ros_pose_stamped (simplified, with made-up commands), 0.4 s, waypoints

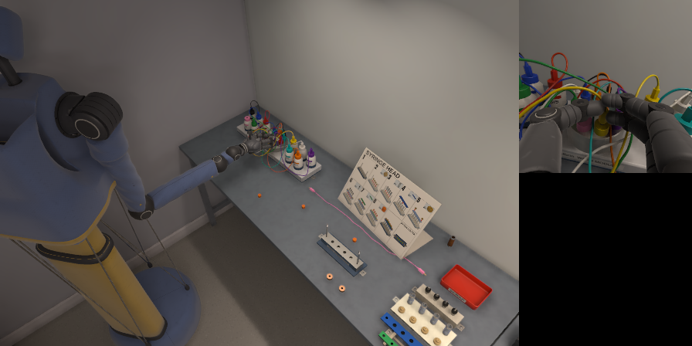R 738 -648 136, 82 -55 -19, -54 -84 8, 0, tips 0 -13 161, 15 3 158, -15 12 161. Base. Camera -769 -1079 1402, 67 23 -70, 23 -97 -10
pose: {position: {x: 0.7381, y: -0.6476, z: 0.1364}, orientation: {x: 0.746, y: -0.196, z: 0.601, w: 0.209}}
gripper: {position: 0.0000}
thumb: {thumb_x: 0.0000, thumb_y: -0.0127, thumb_z: 0.1612}
index: {index_x: 0.0152, index_y: 0.0029, index_z: 0.1583}
middle: {middle_x: -0.0152, middle_y: 0.0117, middle_z: 0.1609}
base: {forward: 0.0000, left: 0.0000, turn_left: 0.000}

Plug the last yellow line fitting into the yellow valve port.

pose: {position: {x: 0.7378, y: -0.6476, z: 0.1238}, orientation: {x: 0.747, y: -0.196, z: 0.601, w: 0.208}}
gripper: {position: 0.0003}
thumb: {thumb_x: 0.0000, thumb_y: 0.0107, thumb_z: 0.1429}
index: {index_x: 0.0152, index_y: -0.0099, index_z: 0.1493}
middle: {middle_x: -0.0152, middle_y: -0.0098, middle_z: 0.1492}
